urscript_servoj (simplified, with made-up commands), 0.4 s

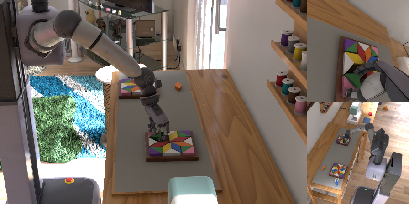R joints 142 49 -3 89 110 37 -121, 475 -430 40, -21 21 -95, 67 -68 -30, 38, tips 13 16 105, 21 66 105, 5 66 106, -8 35 51. Torso joints 715. Base. Camera 405 -1820 839, 4 90 -44, 100 -5 -1
servoj([2.4754, 0.8621, -0.0593, 1.5601, 1.9265, 0.6488, -2.1187])
rq_move(136)
set_thumb([0.013, 0.016, 0.105])
set_index([0.021, 0.066, 0.105])
set_middle([0.005, 0.066, 0.106])
set_ring([-0.008, 0.035, 0.051])
set_torso([0.715])
set_base([0.000, 0.000, 0.0000])

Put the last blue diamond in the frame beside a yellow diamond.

servoj([2.5544, 0.8391, -0.0770, 1.6059, 1.9310, 0.6885, -2.1201])
rq_move(121)
set_thumb([0.013, 0.012, 0.105])
set_index([0.020, 0.067, 0.106])
set_middle([0.005, 0.067, 0.105])
set_ring([-0.008, 0.034, 0.055])
